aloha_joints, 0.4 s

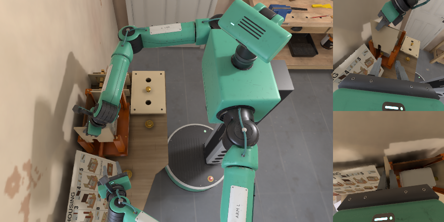R joints 84 0 -88 81 -131 86 82, 670 134 352, 57 0 -82, 0 -100 0, 8. L joints 83 79 -94 110 -42 43 -69, 545 305 367, 27 -80 -53, -95 -32 0, 40. Torso joints 859. Base. Camera 372 506 1283, -6 -44 -90, -100 3 5
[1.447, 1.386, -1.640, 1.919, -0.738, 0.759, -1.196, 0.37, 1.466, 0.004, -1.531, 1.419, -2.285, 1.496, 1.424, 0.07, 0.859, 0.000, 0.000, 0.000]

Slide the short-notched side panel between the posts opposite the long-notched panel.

[1.448, 1.387, -1.640, 1.920, -0.739, 0.759, -1.195, 0.37, 1.373, -0.008, -1.628, 1.371, -2.367, 1.396, 1.481, 0.00, 0.859, 0.000, 0.000, 0.000]
